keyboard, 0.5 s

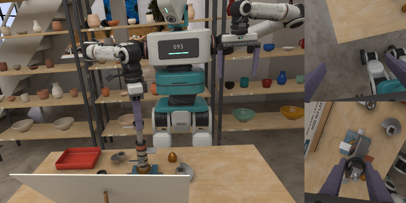R -80 344 687, 0 100 0, -19 0 98, 41. L 348 229 865, 0 100 0, -99 0 14, 128. Base. Camera 587, -3 35 94, 100 8 0

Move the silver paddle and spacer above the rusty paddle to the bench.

R> d2 r77 w3 x11
